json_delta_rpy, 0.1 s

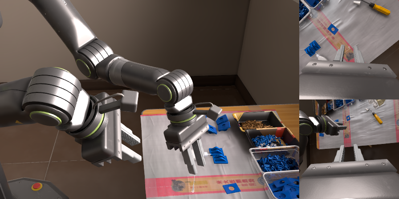R 643 104 968, 14 60 -79, 67 -64 -37, 26. L 679 286 815, 38 0 -93, 0 -100 0, 26. Camera 957 -207 1360, -56 63 -54, 75 66 0

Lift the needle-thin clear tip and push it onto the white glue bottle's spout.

{"left": {"position": {"x": -0.1, "y": -0.1, "z": -2.1}}}
